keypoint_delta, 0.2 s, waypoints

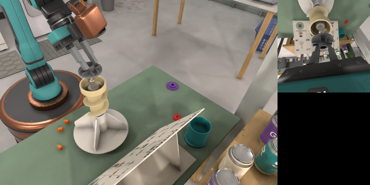R -143 351 490, 48 82 -30, 53 0 85, 27. Base. Camera 724, 1 69 72, 100 -2 0

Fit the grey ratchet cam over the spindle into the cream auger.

R499516500504501506498501499
